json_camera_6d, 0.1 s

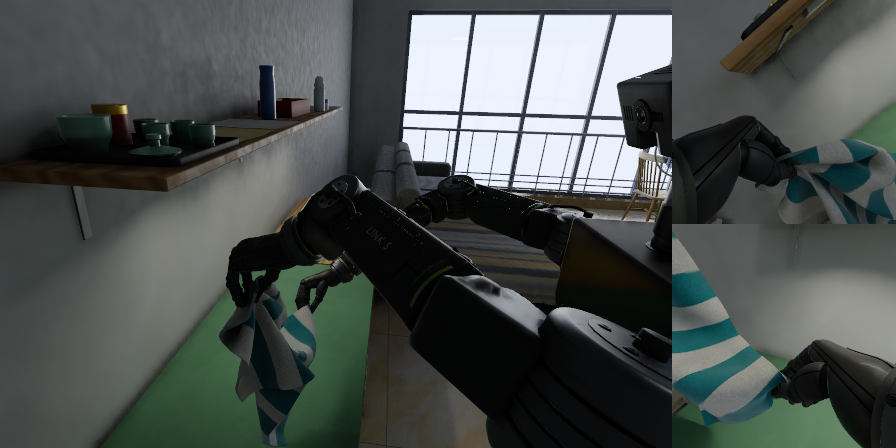R -68 205 851, -25 93 -27, -97 -24 7, 0, tips 13 34 106, 18 44 106, 4 42 105, -11 38 102, -24 40 92. L -123 97 533, -29 84 45, 94 34 -4, 0, tips 11 -30 105, 18 -42 105, 2 -43 107, -10 -39 103, -23 -40 92. Base. Camera 1500, 2 -94 -35
{"right": {"position": [-0.068, 0.205, 0.851], "rotation": [0.003, -0.273, -0.962, -0.967, -0.244, 0.066], "gripper": 0.000, "thumb": [0.013, 0.034, 0.106], "index": [0.018, 0.044, 0.106], "middle": [0.004, 0.042, 0.105], "ring": [-0.011, 0.038, 0.102], "little": [-0.024, 0.040, 0.092]}, "left": {"position": [-0.123, 0.097, 0.533], "rotation": [0.187, -0.415, 0.891, 0.938, 0.344, -0.037], "gripper": 0.000, "thumb": [0.011, -0.030, 0.105], "index": [0.018, -0.042, 0.105], "middle": [0.002, -0.043, 0.107], "ring": [-0.010, -0.039, 0.103], "little": [-0.023, -0.040, 0.092]}, "base": [0.000, 0.000, 0.000]}

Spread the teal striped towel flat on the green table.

{"right": {"position": [-0.065, 0.161, 0.847], "rotation": [0.002, -0.141, -0.990, -0.967, -0.254, 0.034], "gripper": 0.000, "thumb": [0.020, 0.080, 0.073], "index": [0.015, 0.016, 0.090], "middle": [0.004, 0.030, 0.098], "ring": [-0.011, 0.038, 0.102], "little": [-0.024, 0.040, 0.092]}, "left": {"position": [-0.125, 0.117, 0.512], "rotation": [0.211, -0.426, 0.880, 0.938, 0.343, -0.059], "gripper": 0.000, "thumb": [0.020, -0.076, 0.074], "index": [0.014, -0.015, 0.090], "middle": [0.005, -0.026, 0.098], "ring": [-0.010, -0.038, 0.103], "little": [-0.024, -0.041, 0.092]}, "base": [0.000, 0.000, 0.000]}
